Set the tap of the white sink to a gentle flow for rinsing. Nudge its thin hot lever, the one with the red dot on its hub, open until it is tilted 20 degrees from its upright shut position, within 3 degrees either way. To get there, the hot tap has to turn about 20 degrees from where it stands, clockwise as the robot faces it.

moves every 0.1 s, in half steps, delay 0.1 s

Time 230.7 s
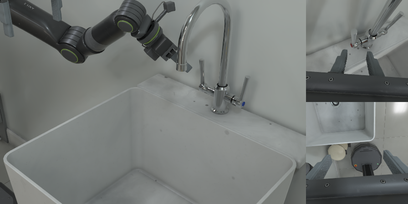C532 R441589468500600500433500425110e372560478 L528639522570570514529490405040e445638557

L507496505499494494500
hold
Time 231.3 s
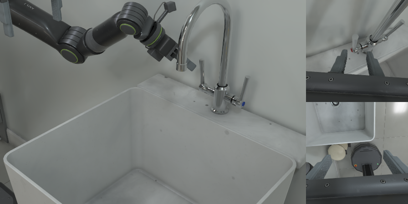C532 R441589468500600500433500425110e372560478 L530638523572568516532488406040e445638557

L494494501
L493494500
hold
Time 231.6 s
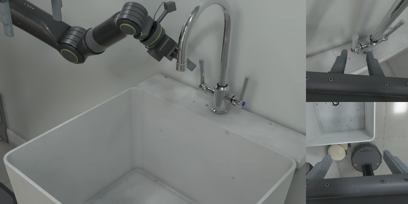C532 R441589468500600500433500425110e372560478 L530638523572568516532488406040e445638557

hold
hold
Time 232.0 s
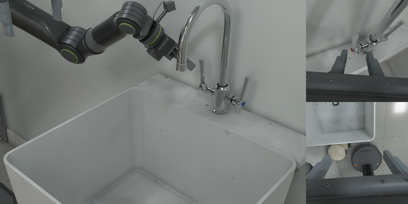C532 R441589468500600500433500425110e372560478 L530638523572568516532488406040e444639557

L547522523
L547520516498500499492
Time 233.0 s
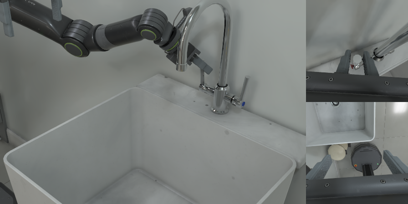C532 R441589468500600500433500425110e372560478 L543644528572568515532487406019e447634559

L496496499500500500493
L496496499
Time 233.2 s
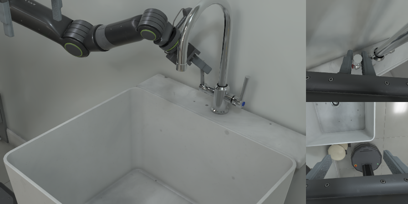C532 R441589468500600500433500425110e372560478 L543644528572568515532487406014e447634559

L496496499500500500495
hold
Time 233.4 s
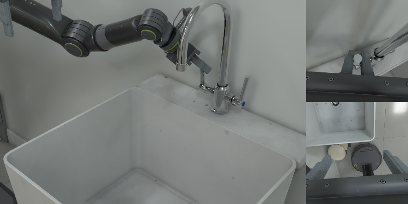C532 R441589468500600500433500425110e372560478 L543644528572568516532488406014e447634559

L496496499498500499495
L496496499500500497500
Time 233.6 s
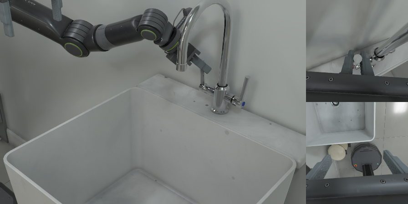C532 R441589468499600500433500425110e372560478 L543644528572568516532489406013e447634559

L495496497505500493500
L492496494508500489500
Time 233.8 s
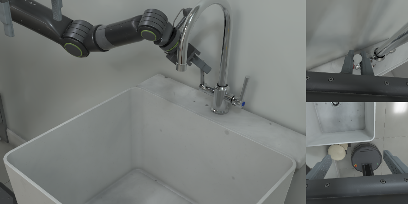C532 R441589468499600500433500425110e372560478 L543644528572567517532489406013e447634558

L486496488515502481500
R488502499 L484496484523502477500
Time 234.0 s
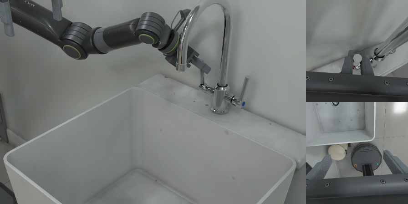C532 R441589468499600500433500425110e372560478 L543644528575563520532492406013e446635558

L483496483524500476500
L483498486522500479500
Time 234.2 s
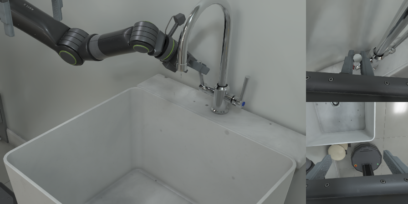C532 R441589468500600500433500425110e372560478 L541644526581553526531499405013e444639556

L485498487519502484500
L488500489512502489500
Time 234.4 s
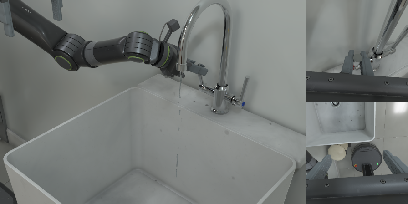C532 R441589468500600500433500425110e372560478 L540644525584544530532504405013e441643553

L490498493506502495500
hold
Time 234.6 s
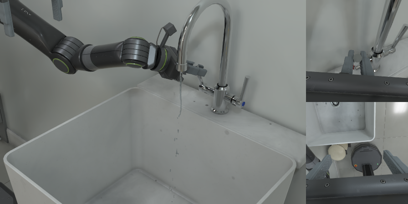C532 R441589468500600500433500425110e372560478 L540644525586540532532507405013e439645552

L493498495
hold
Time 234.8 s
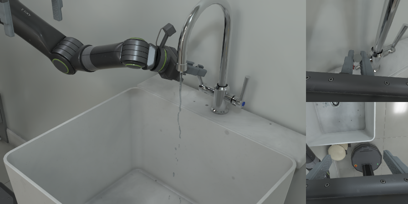C532 R441589468500600500433500425110e372560478 L540644525586540532531508405013e439645552

hold
L496496499500500500500
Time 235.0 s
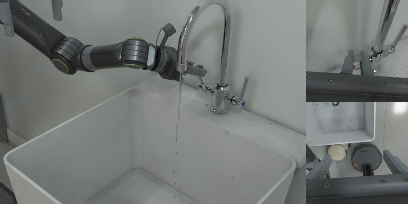C532 R441589468500600500433500425110e372560478 L540644525586540532531508405013e439645552

hold
hold
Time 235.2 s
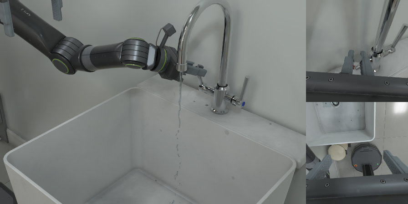C532 R441589468500600500433500425110e372560478 L540644525586540532531508405013e439645552

hold
hold
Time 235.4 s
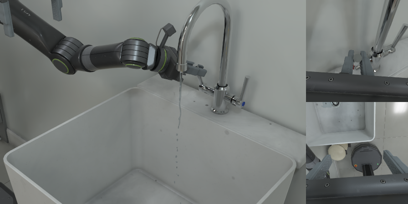C532 R441589468500600500433500426110e372560478 L540644525586540532531508405013e439645552

hold
hold
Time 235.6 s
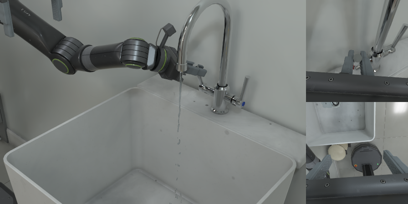C532 R441589468500600500433500426110e372560478 L540644525586540532531508405013e439645552

hold
L497496500500500500519
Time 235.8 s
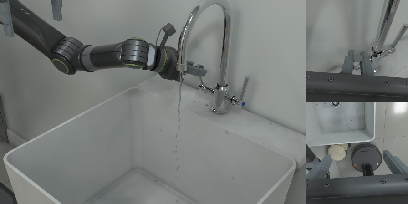C532 R441589468500600500433500426110e372560478 L540644525586540532531508405013e439645552

hold
hold
